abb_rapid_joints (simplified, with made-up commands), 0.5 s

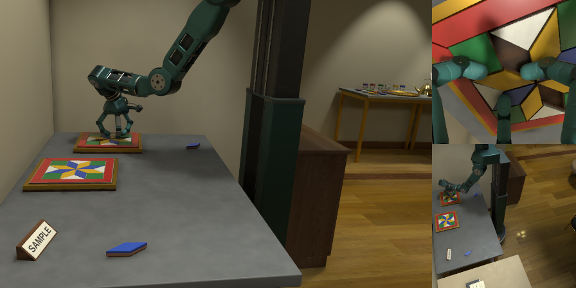R joints 39 26 68 -40 -104 -81, 370 -320 21, 0 0 -100, 81 58 0, 45, tips 0 -31 137, 26 15 137, -27 16 136. Torso joints 722. Base. Camera 420 1167 419, -28 -92 -27, -96 27 7
MoveAbsJ [38.5,26.1,68.5,-39.8,-103.6,-80.6], v10, fine, tool0;
g_MoveTo 45.0;
Set_thumb [0.0,-30.7,136.6];
Set_index [26.4,15.2,136.5];
Set_middle [-27.1,15.6,136.2];
Set_torso [722.1];
Set_base [0.0,0.0,0.0];

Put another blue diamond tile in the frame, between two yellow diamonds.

MoveAbsJ [39.0,24.0,76.0,-40.8,-107.3,-84.7], v60, fine, tool0;
g_MoveTo 48.5;
Set_thumb [0.0,-32.7,136.6];
Set_index [28.4,16.2,136.5];
Set_middle [-27.7,16.2,136.6];
